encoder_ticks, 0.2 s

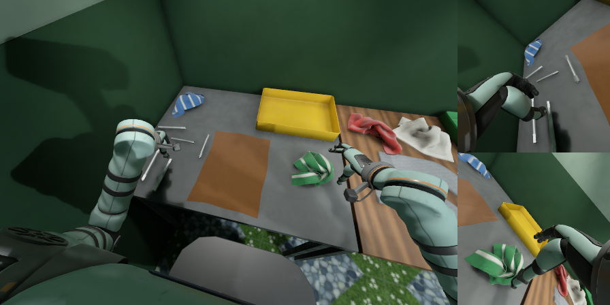R joints 13 44 -13 134 50 -84 54, 449 -220 942, 29 7 -96, 93 23 29, 81, tips 13 -10 103, 18 89 104, 3 90 105. L joints 10 27 3 137 63 -141 93, 391 318 925, 0 0 -100, -89 -45 1, 28, tips 13 -21 104, 18 -59 105, 4 -63 105. Torso joints 264. Base. Head 14 49. Camera 120 19 1381, 56 16 -81, 25 -97 -3
2201,2550,1904,3570,2611,1096,2663,81,13,-10,103,18,89,104,3,90,105,2167,2350,2077,3608,2761,438,3103,28,13,-21,104,18,-59,105,4,-63,105,264,0,0,2048,2211,2601

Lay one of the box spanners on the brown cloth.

2201,2550,1904,3570,2611,1096,2663,81,13,-10,103,18,89,104,3,90,105,2168,2328,2090,3587,2724,405,3154,37,13,-15,104,18,-64,105,4,-64,105,264,0,0,2048,2210,2601
